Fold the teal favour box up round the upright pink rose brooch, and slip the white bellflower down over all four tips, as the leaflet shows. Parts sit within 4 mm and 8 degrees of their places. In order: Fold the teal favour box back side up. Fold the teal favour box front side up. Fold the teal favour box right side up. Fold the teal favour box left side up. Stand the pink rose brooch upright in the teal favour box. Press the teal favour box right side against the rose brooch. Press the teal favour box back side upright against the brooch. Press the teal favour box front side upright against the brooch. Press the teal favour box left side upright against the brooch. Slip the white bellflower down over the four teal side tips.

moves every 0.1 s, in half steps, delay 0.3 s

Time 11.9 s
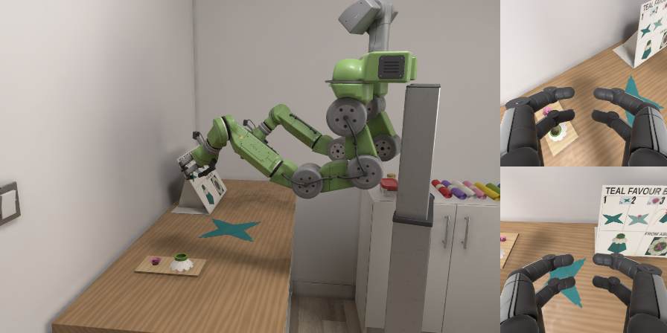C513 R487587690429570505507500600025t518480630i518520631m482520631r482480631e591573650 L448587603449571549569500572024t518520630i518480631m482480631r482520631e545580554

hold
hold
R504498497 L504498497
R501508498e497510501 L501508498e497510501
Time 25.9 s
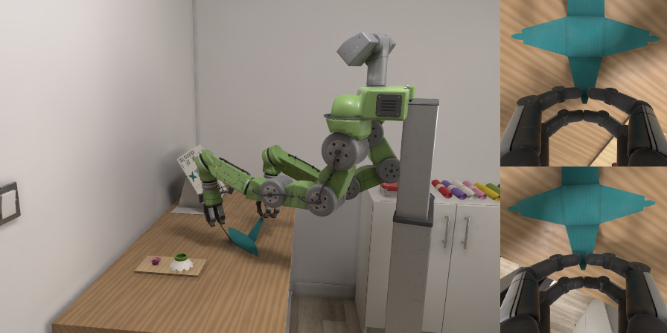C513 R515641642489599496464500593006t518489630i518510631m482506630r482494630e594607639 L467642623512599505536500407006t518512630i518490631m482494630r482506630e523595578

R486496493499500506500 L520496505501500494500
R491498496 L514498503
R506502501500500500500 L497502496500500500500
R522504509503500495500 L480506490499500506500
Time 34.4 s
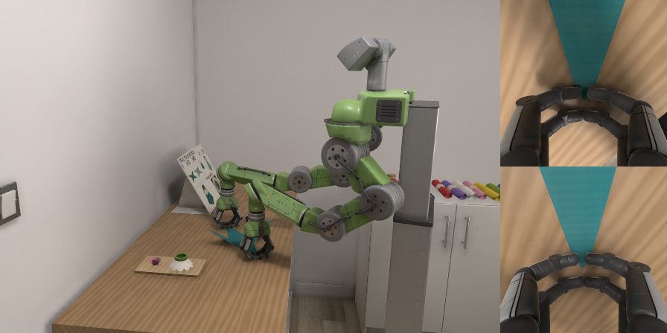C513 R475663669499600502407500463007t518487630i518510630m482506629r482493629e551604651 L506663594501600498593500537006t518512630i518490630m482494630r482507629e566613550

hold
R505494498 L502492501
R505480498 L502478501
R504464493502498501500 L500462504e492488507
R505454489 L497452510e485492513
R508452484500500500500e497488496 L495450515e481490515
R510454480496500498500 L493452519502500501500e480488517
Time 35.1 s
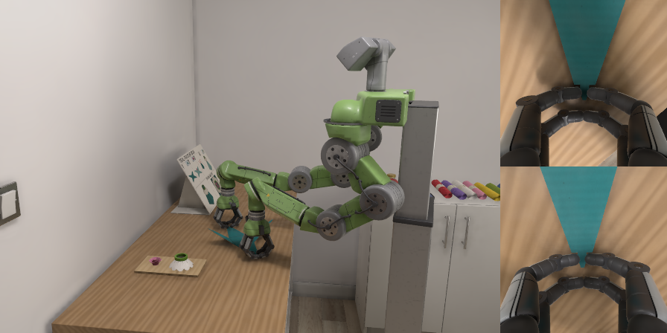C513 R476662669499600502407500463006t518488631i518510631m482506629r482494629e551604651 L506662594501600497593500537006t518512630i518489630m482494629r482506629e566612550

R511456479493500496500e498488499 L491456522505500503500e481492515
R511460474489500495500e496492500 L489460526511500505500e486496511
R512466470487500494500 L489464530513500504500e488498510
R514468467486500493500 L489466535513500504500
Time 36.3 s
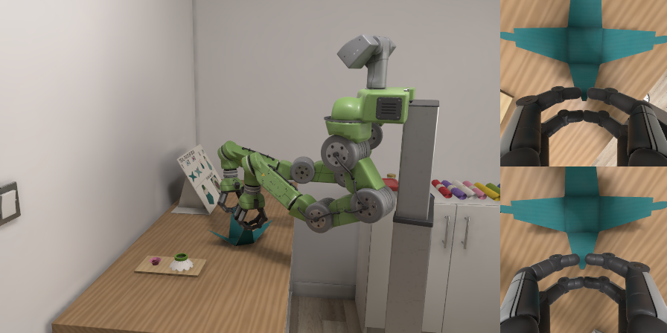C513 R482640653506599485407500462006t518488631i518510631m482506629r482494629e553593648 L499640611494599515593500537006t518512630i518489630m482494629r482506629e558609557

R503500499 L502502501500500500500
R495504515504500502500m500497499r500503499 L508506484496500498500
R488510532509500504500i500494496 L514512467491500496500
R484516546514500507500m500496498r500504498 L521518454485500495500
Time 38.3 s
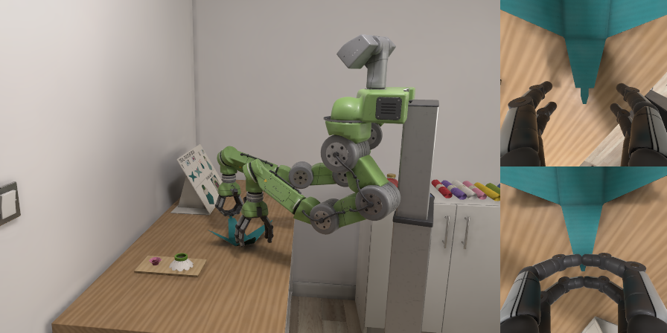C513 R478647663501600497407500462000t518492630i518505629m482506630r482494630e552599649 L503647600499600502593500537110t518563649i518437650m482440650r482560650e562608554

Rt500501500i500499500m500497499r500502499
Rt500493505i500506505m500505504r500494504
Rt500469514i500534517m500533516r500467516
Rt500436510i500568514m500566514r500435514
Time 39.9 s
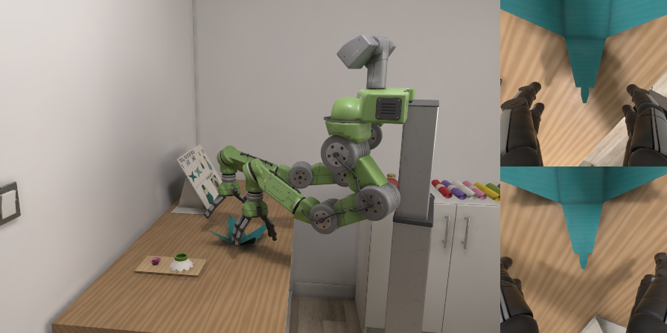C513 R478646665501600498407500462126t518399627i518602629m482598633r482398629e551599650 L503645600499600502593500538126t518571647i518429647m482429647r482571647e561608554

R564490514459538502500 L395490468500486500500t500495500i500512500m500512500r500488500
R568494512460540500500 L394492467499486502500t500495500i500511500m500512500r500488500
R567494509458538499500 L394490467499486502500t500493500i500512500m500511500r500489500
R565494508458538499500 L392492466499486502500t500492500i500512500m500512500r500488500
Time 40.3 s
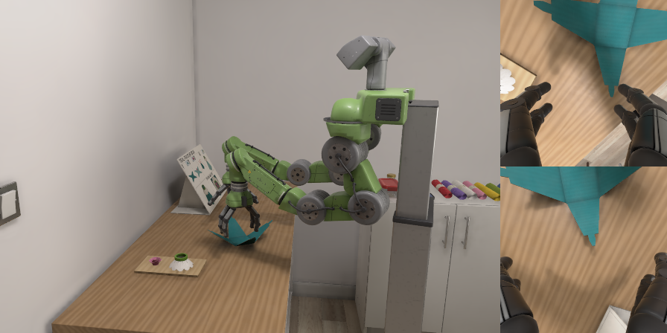C513 R483639672499598480402495480126t518399627i518602629m482598633r482398629e553598659 L487636596500600502589499545098t518558647i518444647m482443647r482557647e550602559

R565496508458538499500 L389492467501484503500t500491500i500512500m500512500r500488500
R560500505458538499500 L389492467500484504500t500491500i500511500m500512500r500488500
R553508502458536499500 L392492466498486504500t500491500i500505500m500505500r500495500
R542520496453526504500 L394492467498486504500t500491500i500505500m500505500r500495500
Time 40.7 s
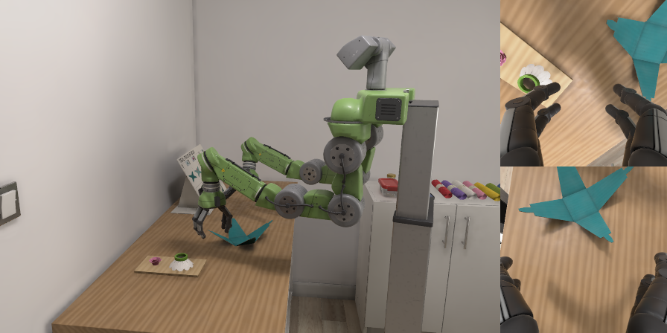C513 R496637674488588454401492510126t518399627i518602629m482598633r482398629e568599664 L464635589501600501584498554075t518550647i518459647m482457647r482543647e531598562

R529534492450514511500 L391492468500484504500t500489500m500504500
R513550484450504515500 L397498469500486504500t500495499i500510498m500510498r500490498
R501560480450500520500 L404506472500488504500t500499500i500501500m500501500r500499500
R496560478452502521500e485512530 L428524479500490504500t500499500i500501500m500501500r500499500e446442496
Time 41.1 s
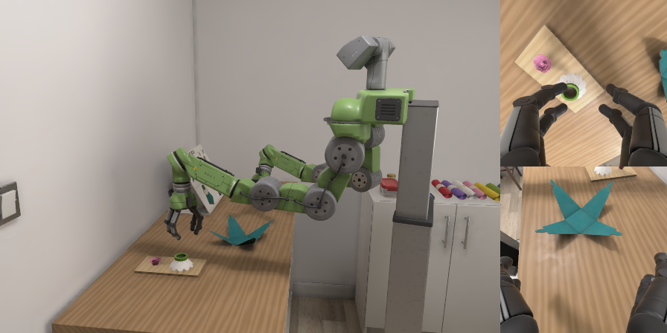C513 R506638674473570434407498537126t518399627i518602629m482598633r482398629e581603664 L440633582502600500578498563055t518539647i518468647m482466647r482533647e511592563

R494558477454502520500e478516531 L453542483499494506500t500488498i500512497m500513497r500487497e468466497
R497540483469502513500e485514517 L478538491499498506500t500499500i500498500m500499500r500502500e485496499
R501522489484500505500 L493524496t500500501r500504501
R502502496496500503500 L496502498t500503501
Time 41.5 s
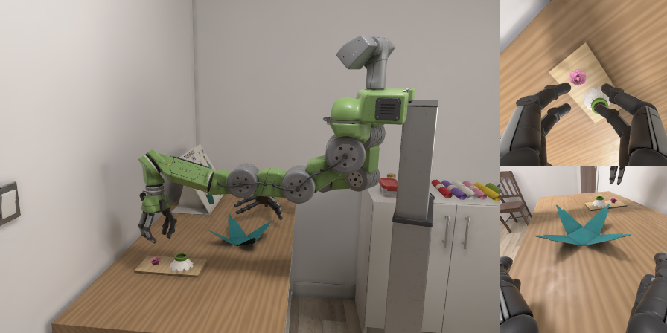C513 R507649670464538415408500539126t518399627i518602629m482598633r482398629e581608669 L420635577503600501571498570045t518534647i518472646m482471646r482528646e495579562

R504502497499500502500
hold
hold
Re502514496 L510530503e497496501
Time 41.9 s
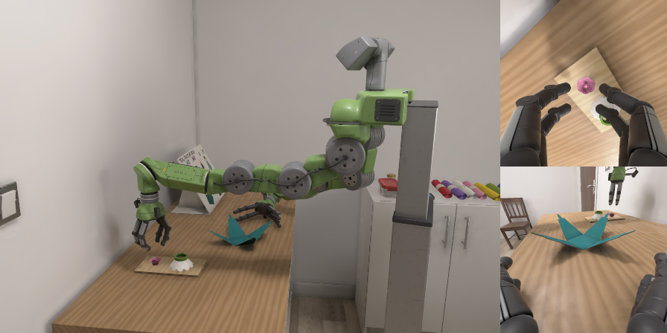C513 R506655668462521410408500539126t518399627i518602629m482598633r482398629e579610672 L417641575501600500571500571042t518530647i518472646m482472646r482529647e493578561

L516558504
L513554502
L504534500
L503520499
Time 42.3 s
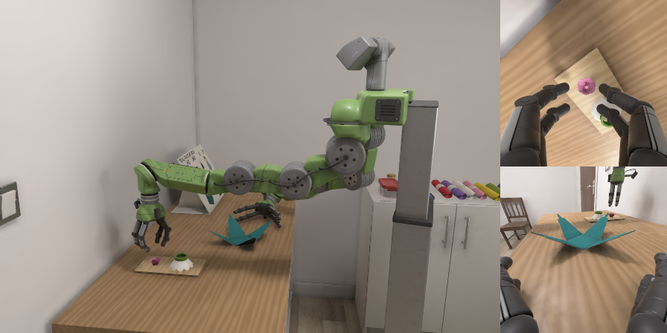C513 R506655668462521410408499539126t518399627i518602629m482598633r482398629e579612672 L417643576500600500571500571043t518530647i518471646m482471646r482530647e493578561

L505516498
L504510500
L504508500500498500500
hold
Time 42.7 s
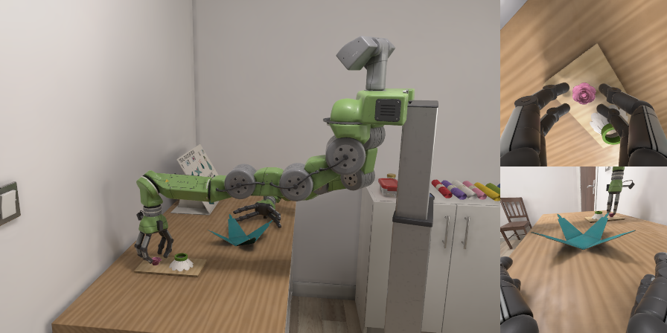C513 R506655668462521410408500539126t518399627i518602629m482598633r482398629e579612672 L418652576500600500571500571043t518530647i518471646m482471646r482530647e494582561

hold
hold
hold
hold
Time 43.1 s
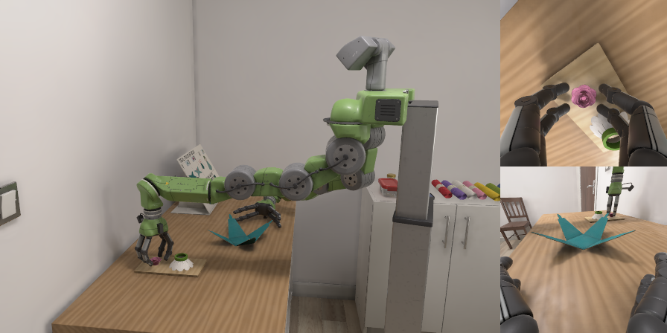C513 R506655668462521410408500539126t518399627i518602629m482598633r482398629e579612672 L418654576500600500570500571043t518530647i518471646m482471646r482530647e494583562

L505498498
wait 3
Lt500494500i500505500m500505500r500494500
Lt500489500i500511500m500511500r500488500
Lt500488500i500512500m500511500r500487500
Lt500489500i500512500m500511500r500488500
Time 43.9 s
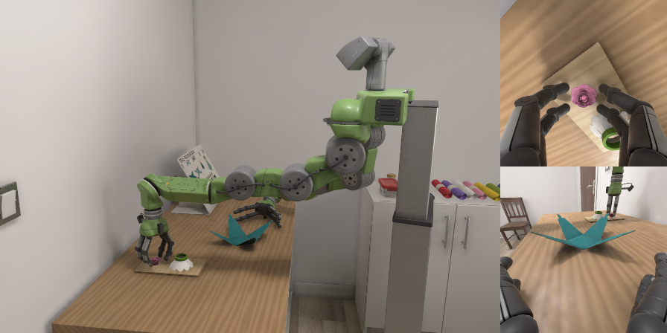C513 R506655668462521410408500539126t518399627i518602629m482598633r482398629e579612672 L418654576500600500570500571043t518530647i518471646m482471646r482530647e494583561

Lt500495500i500505500m500505500r500494500
Lt500497498i500505498m500504498r500494497
Lt500497498i500506497m500506497r500492496
Lt500493498i500511497m500510497r500488496
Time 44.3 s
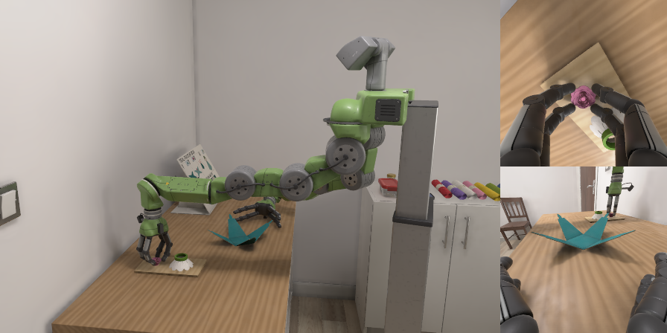C513 R506655668462521410408500539126t518399627i518602629m482598633r482398629e579612672 L418654576500600500570500571021t518518647i518481647m482480647r482519647e494583561

Lt500493498i500511497m500511497r500488496
Lt500493498i500512496m500511497r500487496
Li500513495m500512495r500485494
Lt500493497i500514495m500513495r500484494
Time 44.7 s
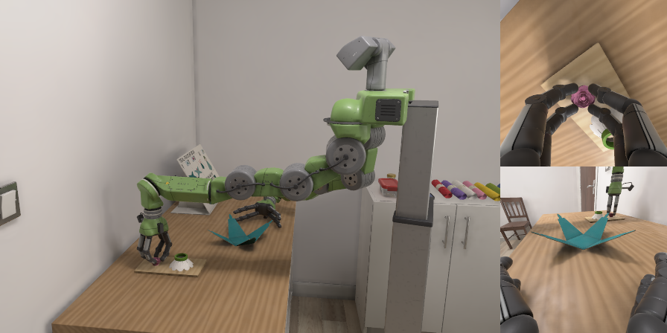C513 R506655668462521410408500539126t518399627i518602629m482598633r482398629e579612672 L418654576500600500570500571012t518513645i518485646m482485645r482515646e494583561

Lt500492497i500515494m500515494r500483493
L505490498i500516494r500482493
L505468498
L504438500
L506412501
L526414515
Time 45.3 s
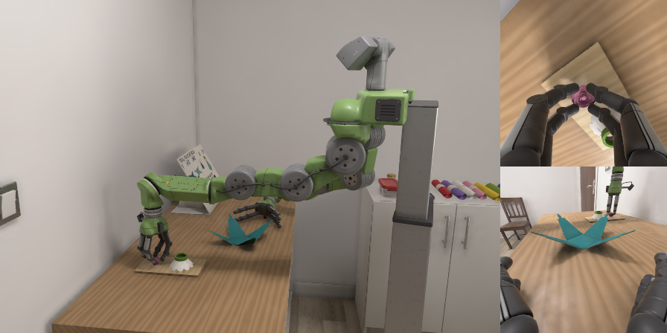C513 R506655668462521410408500539126t518399627i518602629m482598633r482398629e579612672 L419653576500600500570500571009t519510645i518486646m482486646r482515646e494583561

L551436537500496500500i500514494m500514494r500483493
L579464557501492498500
L595482570499490497500t499494497m500513494r500484493
L603492576499490497500i500513495m500513495r500484494
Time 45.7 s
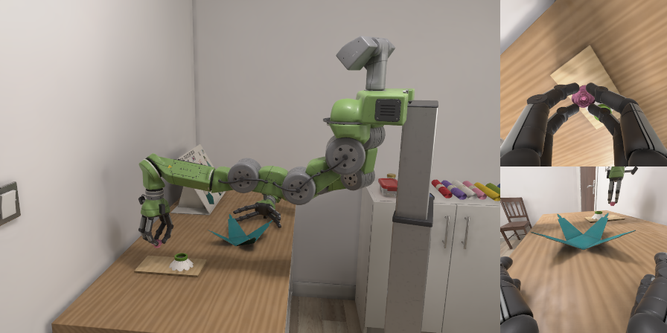C513 R506655668462521410408500539126t518399627i518602629m482598633r482398629e579612672 L422636578499600500570500572008t519510645i518486646m482486646r482515647e497577562

L604498579499490497500
L602498578499488497500
L603496576500488496500
L603496576502490496500
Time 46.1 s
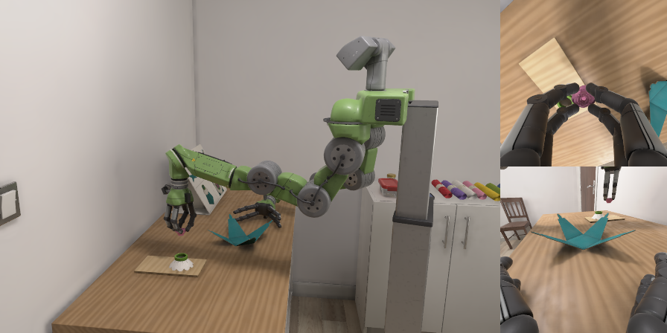C513 R506655668462521410408500539126t518399627i518602629m482598633r482398629e579612672 L441633593499600500565501576008t519510645i518486646m482486646r482515647e512580567

L603496576502490496500
L605496577499490497500
L604496579499490497500
L598502573501488498500
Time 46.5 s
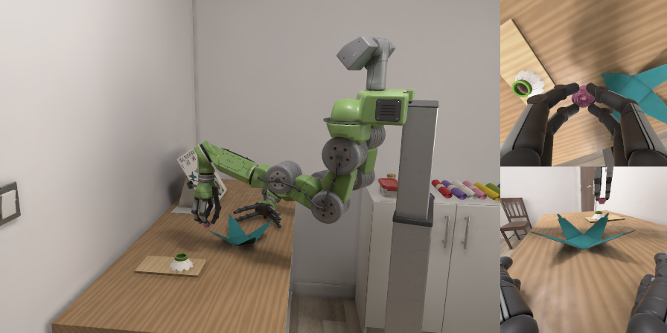C513 R506655668462521410408500539126t518399627i518602629m482598633r482398629e579612672 L462632610499600500558501581008t519510645i518486646m482486646r482515647e528581571

L587512563501488498500
L569530550
L545552531502496496500
L523570516
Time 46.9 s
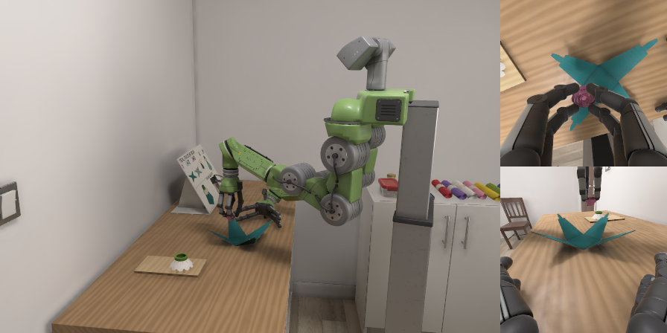C513 R506655668462521410408500539126t518399627i518602629m482598633r482398629e579612672 L483632626499600500552501586008t519510645i518486646m482486646r482515647e539584574

L509578504501500498500
L503566499
L502536496
L502512496
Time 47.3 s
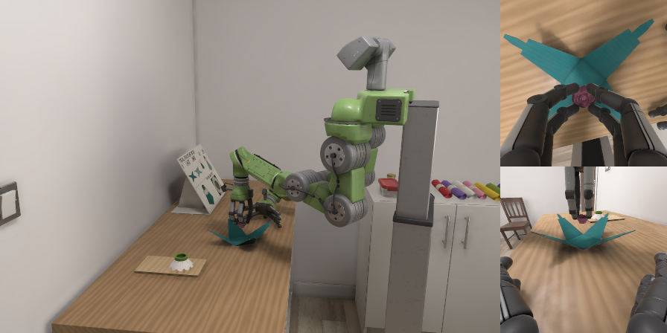C513 R506655668462521410408500539126t518399627i518602629m482598633r482398629e579612672 L491644632500600500549500587008t519510645i518486646m482486646r482515647e544590576

hold
hold
hold
hold
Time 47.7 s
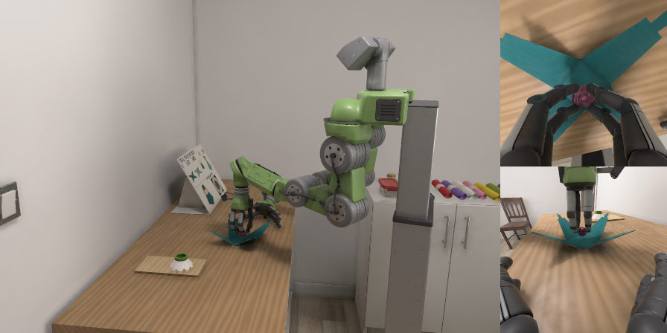C513 R506655668462521410408500539126t518399627i518602629m482598633r482398629e579612672 L492651632500600500549500587008t519510645i518486646m482486646r482515647e544594576

hold
L499498497
L497498496
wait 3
L499506497
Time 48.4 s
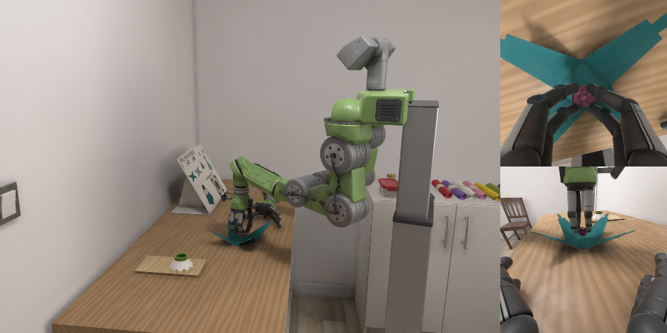C513 R506655668462521410408500539126t518399627i518602629m482598633r482398629e579612672 L491651632500600500549500587008t519510645i518486646m482486646r482515647e544594575

L497514496
Re497498501 L497516496e497520501
Re497496501 L499514497e499524502
L502508496
L502504496
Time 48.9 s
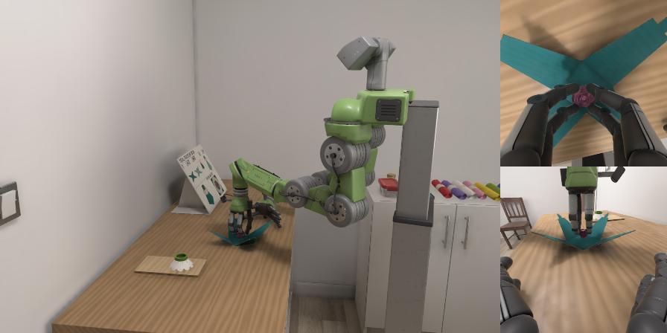C513 R506655668462521410408500539126t518399627i518602629m482598633r482398629e579612672 L491653632500600500550500587008t519510645i518486646m482486646r482515647e544595576

hold
hold
hold
L503500499
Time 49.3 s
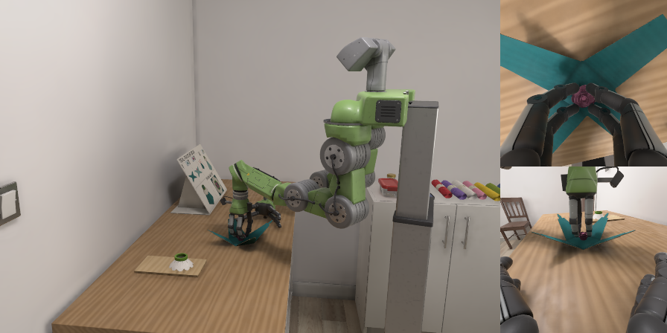C513 R506655668462521410408500539126t518399627i518602629m482598633r482398629e579612672 L491655631500600500549500587008t519510645i518486646m482486646r482515647e544598575

L504504500
L505504498
hold
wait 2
R489504463 L501500498
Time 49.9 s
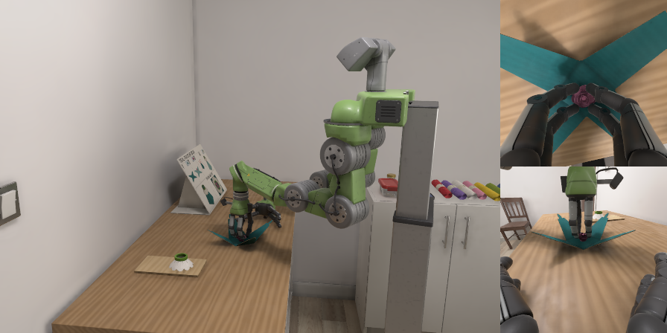C513 R506655668462521410408500539126t518399627i518602629m482598633r482398629e579612672 L491656632500600500549500587008t519510645i518486646m482486646r482515647e544598575

R479510429498500499500 L501502498
R476508423 L501502498
R475500434
R475498438 L501504498
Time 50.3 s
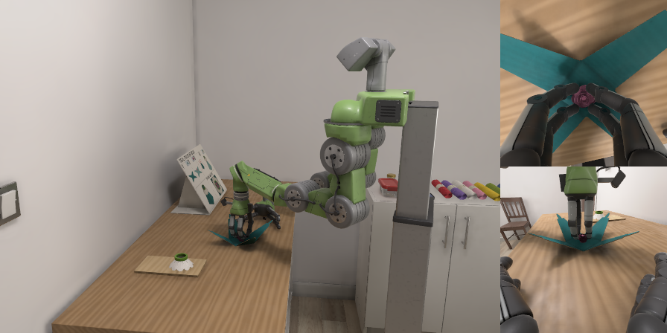C513 R504656663462521410408500539126t518399627i518602629m482598633r482398629e579613670 L491656632500600500549500587008t519510645i518486646m482486646r482515647e544598575

R477498439
R476496441496500503500
R478494442492500503500
R478492442489500504500
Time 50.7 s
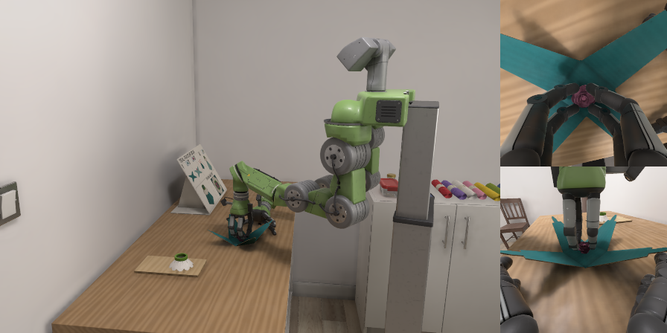C513 R499656649462521410408500539126t518399627i518602629m482598633r482398629e580616662 L491656632500600500550500587008t519510645i518486646m482486646r482515647e544598575

R478492442489502504500
R479496447494502504500
R484498456
R489498468
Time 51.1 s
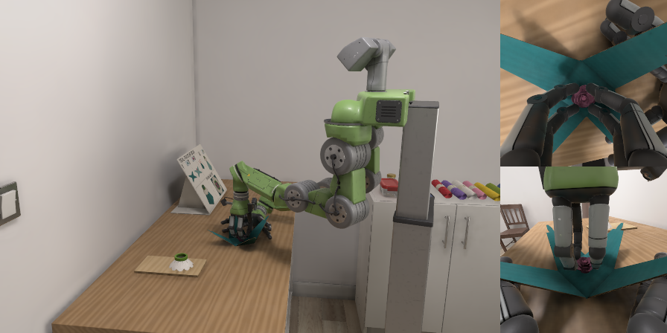C513 R494655636462515409408501538126t518399627i518602629m482598633r482398629e579618657 L491656632500600500550500587008t519510645i518486646m482486646r482515647e544598576

R493498479
R496498489
hold
Rt500500499
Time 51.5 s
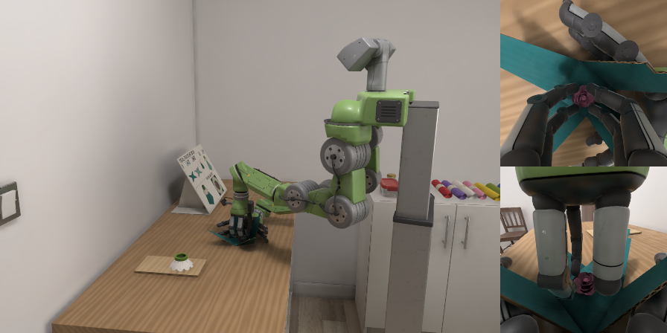C513 R490654628461513409408501539126t518399627i518602629m482598633r482398629e579619653 L491656632500600500550500587008t519510645i518486646m482486646r482515647e544598576

hold
Rt500501500m500502498r500506505
Rm500495504r500512509
Rm500494505r500516511
Rm500493505r500516510
Rm500495503r500517509
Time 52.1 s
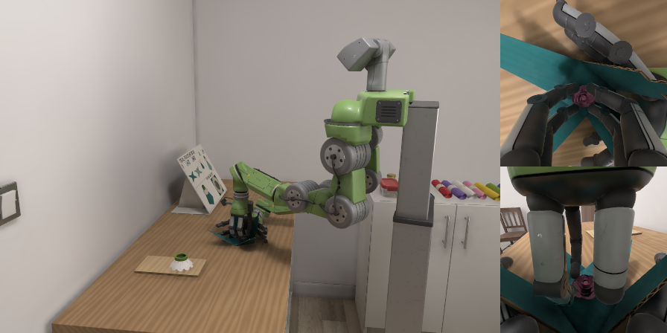C513 R490654627461513409408500539126t518400627i518602629m482598633r482399630e579619653 L491656632500600500549500587008t519510645i518486646m482486646r482515647e544598576

Rm500495504r500517508
Rm500493503r500513505
Rm500494503r500510503
Rm500501499r500507501
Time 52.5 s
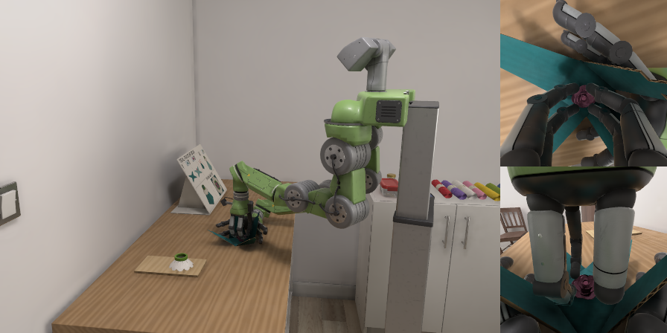C513 R490654627461513409408500539126t518400627i518602629m482589640r482418642e579619653 L491656632500600500549500587008t519510645i518486646m482486646r482515647e544598576

Rm500507495r500507501
R502500496r500508501
Rr500509501
Rr500510501
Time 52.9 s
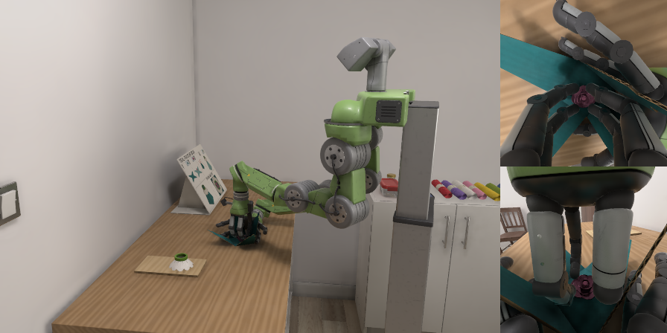C513 R490654627461513409408500539126t518400627i518602629m482583644r482431647e579619653 L491656632500600500550500587008t519510645i518486646m482486646r482515647e544598576

Rm500505496r500511501
Rm500507496r500511501
Rm500504497r500511500
Rm500503498r500510500
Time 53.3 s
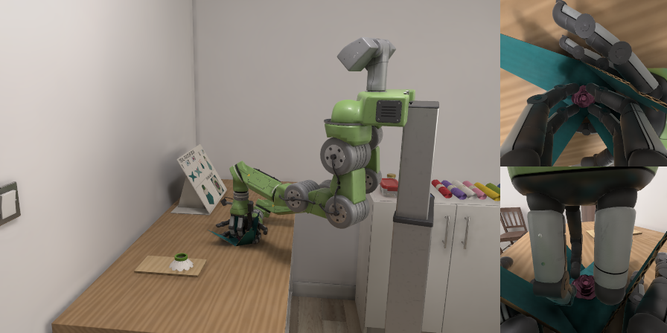C513 R490654627461513409408500539126t518400627i518602629m482586642r482439648e579619653 L491656632500600500550500587008t519510645i518486646m482486646r482515647e544598576

Rr500508499
Rr500507499
Rr500506499 L504506497
Rr500505499
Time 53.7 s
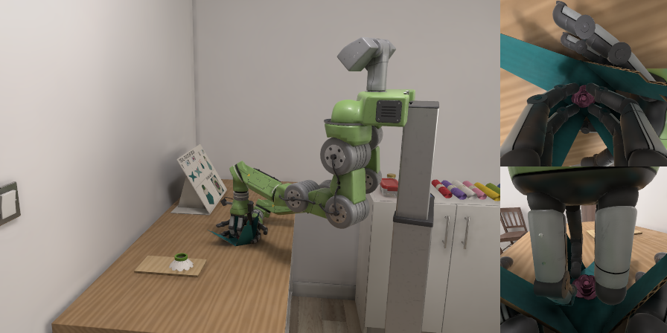C513 R490654627461513409408501539126t518400627i518602629m482590639r482447647e579619653 L491656632500600500549500587008t519510645i518486646m482486646r482515647e544599576

Rr500504499
Rr500502500
Rr500500501
Rr500499502
